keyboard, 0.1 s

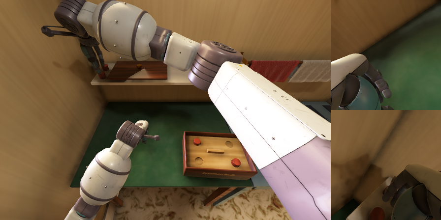R -327 295 585, 0 100 1, -29 -1 96, 51, tips 21 22 153, 30 93 155, 6 93 155. L -118 633 393, -1 100 1, 5 1 -100, 17, tips 21 -39 153, 30 -76 154, 6 -77 154. Base. Head 0 46. Camera 683, 0 72 70, 100 0 0

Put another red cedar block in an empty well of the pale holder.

R> a2 f4 w1
